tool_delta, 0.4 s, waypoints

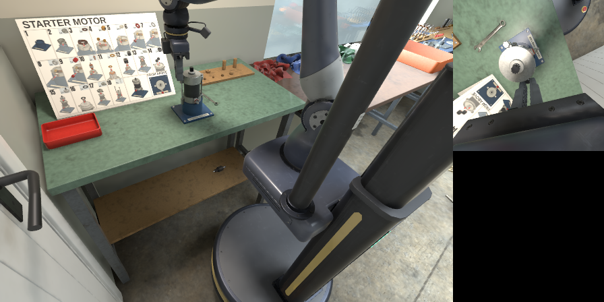R -124 350 712, 0 100 -1, 36 -1 -93, 9. Base. Camera 1353, 6 69 72, 100 -9 0

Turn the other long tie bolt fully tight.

R500498500500500531498
